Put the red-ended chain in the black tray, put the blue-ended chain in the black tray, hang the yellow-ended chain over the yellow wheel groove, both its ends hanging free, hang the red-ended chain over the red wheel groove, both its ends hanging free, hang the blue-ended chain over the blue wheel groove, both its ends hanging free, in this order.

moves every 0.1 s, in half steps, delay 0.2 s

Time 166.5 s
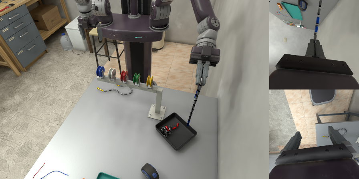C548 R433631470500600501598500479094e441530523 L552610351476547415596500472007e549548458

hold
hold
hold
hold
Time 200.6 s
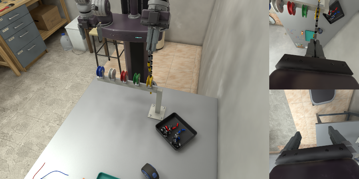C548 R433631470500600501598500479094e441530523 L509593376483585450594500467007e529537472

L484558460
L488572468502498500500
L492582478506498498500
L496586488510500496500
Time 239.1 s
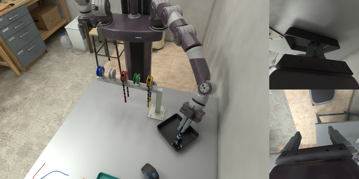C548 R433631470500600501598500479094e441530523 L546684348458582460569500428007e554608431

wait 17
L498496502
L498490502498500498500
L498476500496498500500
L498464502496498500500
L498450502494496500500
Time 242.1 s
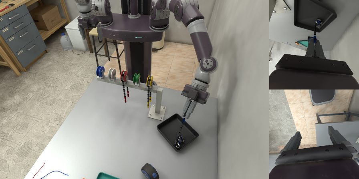C548 R433631470500600501598500479094e441530523 L545648346462573443577491437007e551574441

L494380498484488508500
L492376498484486508500
L492380500484486508500
L492382504488488506500
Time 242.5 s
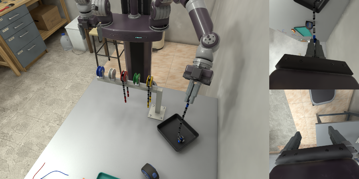C548 R433631470500600501598500479094e441530523 L543618345465562429585488448007e548560450

L488390508492492506500
L482402516496494504500
L476418524500498502500
L470432530502500500500
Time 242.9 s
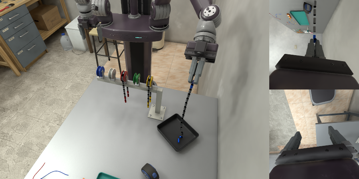C548 R433631470500600501598500479094e441530523 L541596346468556423589489455007e545550458

L464446534504502500500
L454458538504504500500
L448472542506506498500
L440486545506508498500
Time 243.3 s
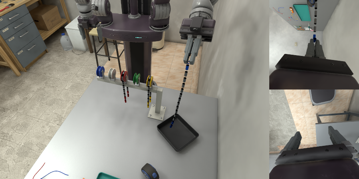C548 R433631470500600501598500479094e441530523 L533581353468557425588490454007e541543466

L434498545508508498500
L430504543506506498500
L426508539504506500500
L426508533504504502500
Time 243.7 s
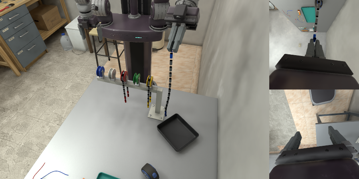C548 R433631470500600501598500479094e441530523 L521579362466561428586490450007e535538473

L426508531
L428508529502502504500
L426506529504504504500
L426508529506504502500
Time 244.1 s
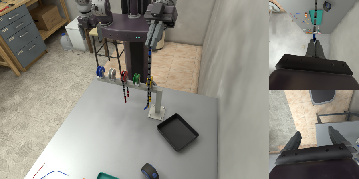C548 R433631470500600501598500479094e441530523 L504581369464562430585492449007e531536478

L428508529508502500500
L428508529510502500500
L426508529510502500500
L426506529510502500500
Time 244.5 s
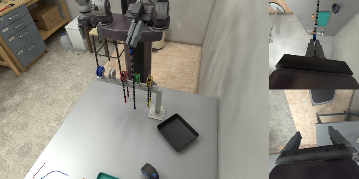C548 R433631470500600501598500479094e441530523 L488583375462565434585495447007e526536480

L428508529510502498500
L428508529510502498500
L430506529510502498500
L436506525508502498500
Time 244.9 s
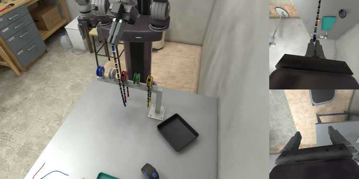C548 R433631470500600501598500479094e441530523 L472584381463571440584498446007e520536479

L444506524506502498500
L452506522506500498500
L460504518506500498500
L466504514504502498500
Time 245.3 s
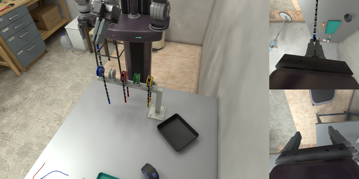C548 R433631470500600501598500479094e441530523 L457585386465576445584500445007e514538477

L474504512502502498500
L484502510502500500500
L490502508502500500500
hold
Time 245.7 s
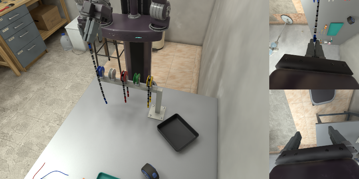C548 R433631470500600501598500479094e441530523 L451586389465577447583500445007e511539476

hold
hold
hold
L502500502
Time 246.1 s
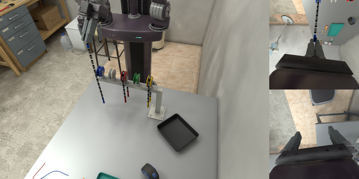C548 R433631470500600501598500479094e441530523 L450586389465578448583500445007e511540476

L504500502
hold
hold
hold
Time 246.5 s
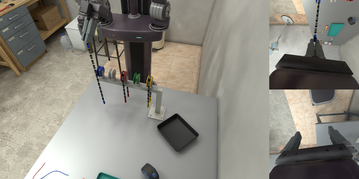C548 R433631470500600501598500479094e441530523 L450586389465578448583500445007e511540476

hold
hold
hold
hold
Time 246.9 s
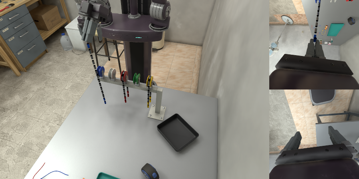C548 R433631470500600501598500479094e441530523 L450586389465578448583500445007e511540476

hold
hold
hold
hold
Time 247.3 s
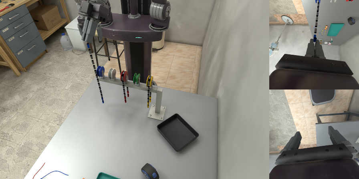C548 R433631470500600501598500479094e441530523 L450586389465578448583500445007e511540476

hold
hold
hold
hold
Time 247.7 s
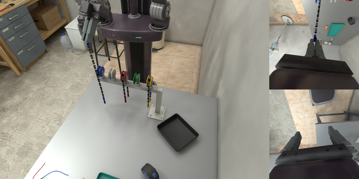C548 R433631470500600501598500479094e441530523 L450586389465578448583500445007e511540476

hold
hold
hold
hold
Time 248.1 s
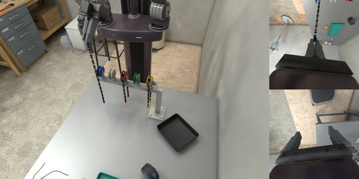C548 R433631470500600501598500479094e441530523 L450586389465578448583500445007e511540476

hold
hold
hold
hold
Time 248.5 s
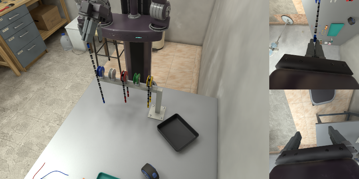C548 R433631470500600501598500479094e441530523 L450586389465578448583500445007e511540476

hold
hold
hold
hold
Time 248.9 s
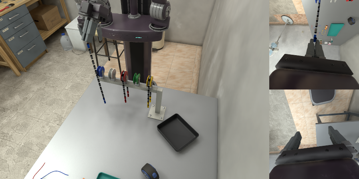C548 R433631470500600501598500479094e441530523 L450586389465578448583500445007e511540476

hold
hold
hold
hold
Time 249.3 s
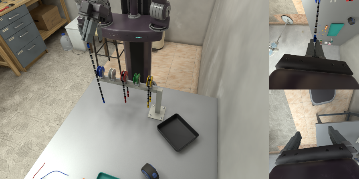C548 R433631470500600501598500479094e441530523 L450586389465578448583500445007e511540476

hold
hold
hold
hold
hold
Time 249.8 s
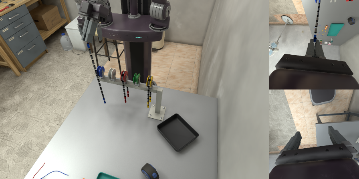C548 R433631470500600501598500479094e441530523 L450586389465578448583500445007e511540476

hold
hold
hold
hold
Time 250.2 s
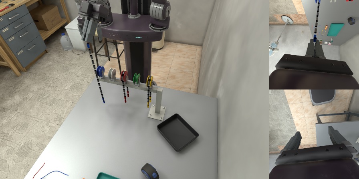C548 R433631470500600501598500479094e441530523 L450586389465578448583500445007e511540476

hold
hold
hold
hold
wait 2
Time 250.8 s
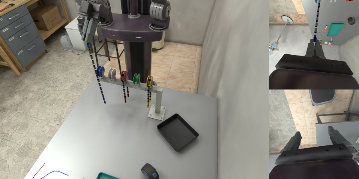C548 R433631470500600501598500479094e441530523 L450586389465578448583500445007e511540476

hold
hold
hold
hold
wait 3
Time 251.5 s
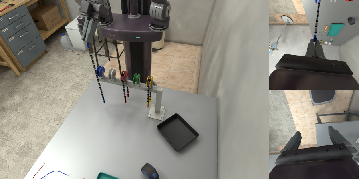C548 R433631470500600501598500479094e441530523 L450586389465578448583500445007e511540476

hold
hold
hold
hold
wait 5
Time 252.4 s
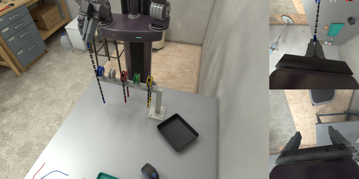C548 R433631470500600501598500479094e441530523 L450586389465578448583500445007e511540476

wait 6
L504500506
L506502512
L508502522
L510500532
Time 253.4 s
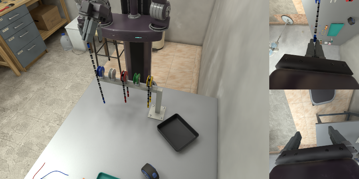C548 R433631470500600501598500479094e441530523 L451586390465578448583500445007e511539477

L516504542
L518512550502500498500
L520524556506502496500
L519536562508502496500
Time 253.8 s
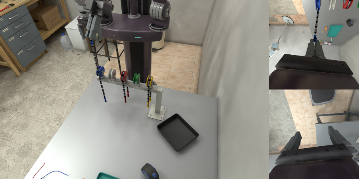C548 R433631470500600501598500479094e441530523 L454587398466578447584500445007e515536484

L521552566510500494500
L523564568512502492500
L521574564512502492500
L520582556514502492500
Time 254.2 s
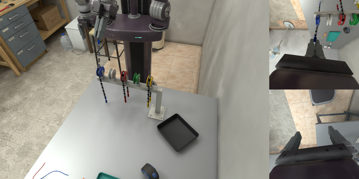C548 R433631470500600501598500479094e441530523 L458598412468582453583500444007e520533491

L516590548514502490500
L514594538514502490500
L510598526512502492500
L506598518512502492500
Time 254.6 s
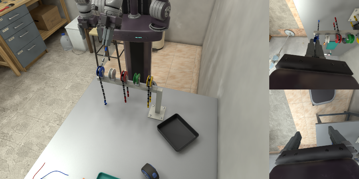C548 R433631471500600501598500479094e441530523 L462616423474589462582500443007e519535491

L502594506510502494500
L500586496506502496500
L496578484504500498500
L494570472
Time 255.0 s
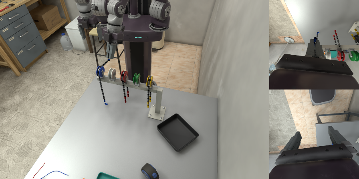C548 R433631470500600501598500479094e441530523 L462639424478593469581500442007e511540483

L492566464500500500500
L490562460
L488558458
L490554458
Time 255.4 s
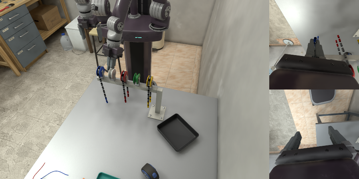C548 R433631470500600501598500479094e441530523 L460652417479593470581500442007e504549472

L492548464
L494538472
L496526482498500502500
L498514488
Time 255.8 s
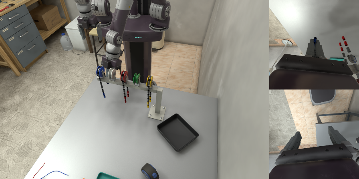C548 R433631470500600501598500479094e441530523 L458663409479593470581500442007e499558464

L498506494
hold
hold
hold
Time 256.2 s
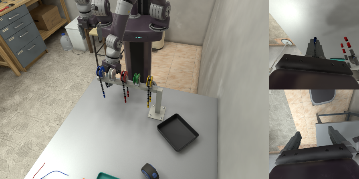C548 R433631470500600501598500479094e441530523 L458665408478593470581500442007e499560462

hold
hold
hold
hold
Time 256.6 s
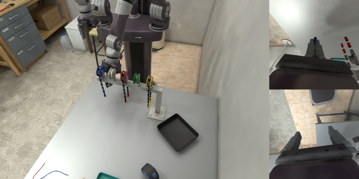C548 R433631470500600501598500479094e441530523 L458665408478593470581500442007e499560462

hold
hold
hold
hold
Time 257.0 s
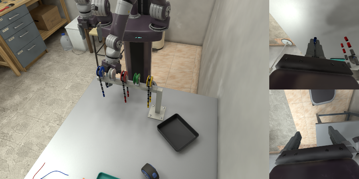C548 R433631470500600501598500479094e441530523 L458665408478593470581500442007e499560462

L502502502
hold
hold
hold
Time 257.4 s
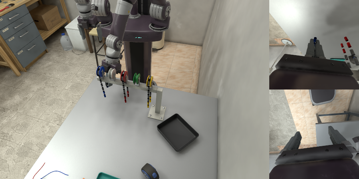C548 R433631470500600501598500479094e441530523 L458665408478593469581500442007e499560462

hold
hold
hold
hold
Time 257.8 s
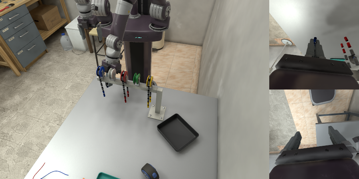C548 R433631470500600501598500479094e441530523 L458665408478593469581500442007e499560462

hold
hold
hold
hold
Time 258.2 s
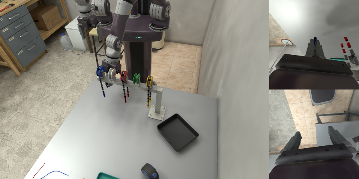C548 R433631470500600501598500479094e441530523 L458665408478593470581500442007e499560462

hold
hold
hold
hold
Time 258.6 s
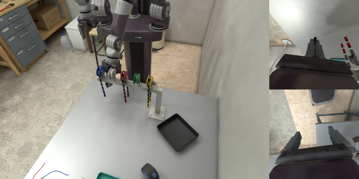C548 R433631470500600501598500479094e441530523 L458665408478593469581500442007e499560462

hold
hold
hold
hold
hold
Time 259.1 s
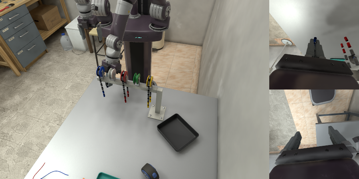C548 R433631470500600501598500479094e441530523 L458665408478593470581500442007e499560462

hold
hold
hold
hold
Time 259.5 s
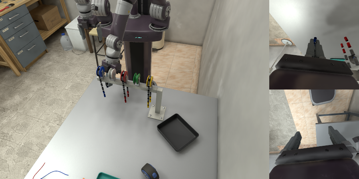C548 R433631470500600501598500479094e441530523 L458665408478593469581500442007e499560462

hold
hold
hold
hold
hold
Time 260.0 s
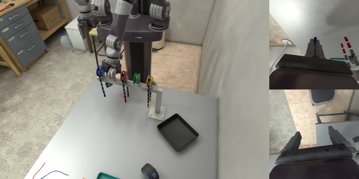C548 R433631470500600501598500479094e441530523 L458665408478593469581500442007e499560462

hold
hold
hold
hold
hold
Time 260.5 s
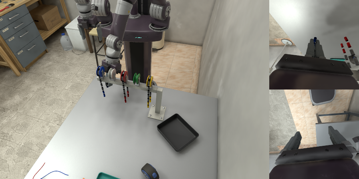C548 R433631470500600501598500479094e441530523 L458665408478593469581500442007e499560462

hold
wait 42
L502500502500500500521
hold
hold
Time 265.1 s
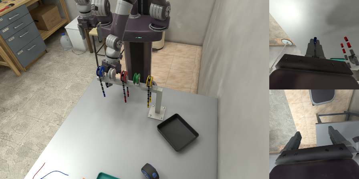C548 R433631470500600501598500479094e441530523 L458665408478593470581500442009e499560462

hold
hold
hold
hold
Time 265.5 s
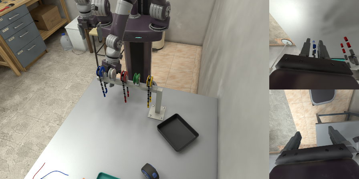C548 R433631470500600501598500479094e441530523 L458664408478593470581500442028e499560462

hold
hold
hold
hold
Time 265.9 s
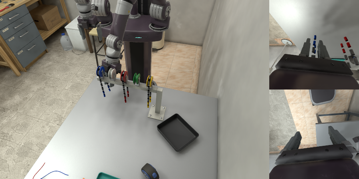C548 R433631470500600501598500479094e441530523 L458664408478593470581500442028e499560462

hold
hold
hold
hold
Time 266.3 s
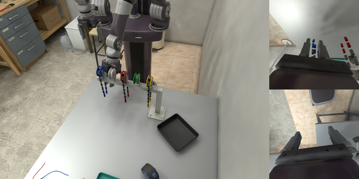C548 R433631470500600501598500479094e441530523 L458664408478593470581500442028e499560462

hold
hold
hold
hold
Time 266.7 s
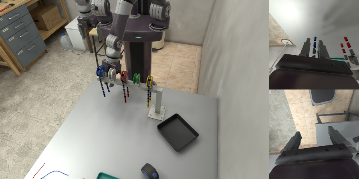C548 R433631470500600501598500479094e441530523 L458664408478593470581500442028e499560462

hold
hold
hold
hold
